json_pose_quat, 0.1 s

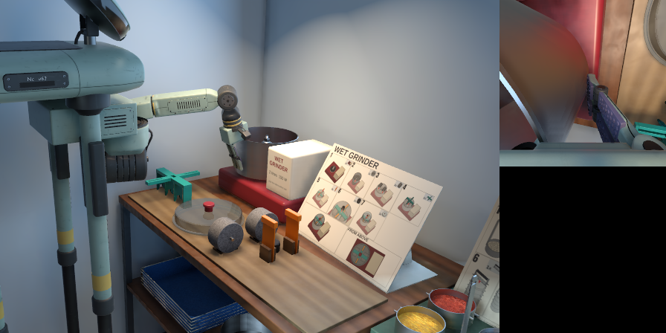R 733 187 893, 26 0 -97, -97 -1 -26, 13. Base. Camera -265 -1237 1479, 56 76 -33, 82 -58 4
{"arm": {"position": [0.733, 0.187, 0.893], "rotation": [0.090, -0.703, 0.700, -0.093], "gripper": 0.013}, "base": [0.000, 0.000, 0.000]}

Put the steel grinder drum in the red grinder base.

{"arm": {"position": [0.733, 0.187, 0.887], "gripper": 0.036}}
